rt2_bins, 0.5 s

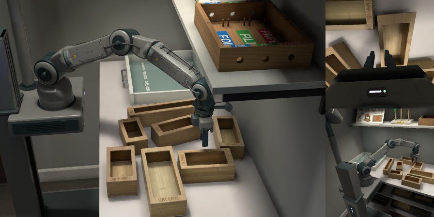R 632 -381 115, 5 0 -100, -3 -100 0, 30. Base. Camera 311 -1648 1081, 11 84 -54, 99 -13 0

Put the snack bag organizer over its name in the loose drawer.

0 128 125 119 129 133 126 185 128 128 128
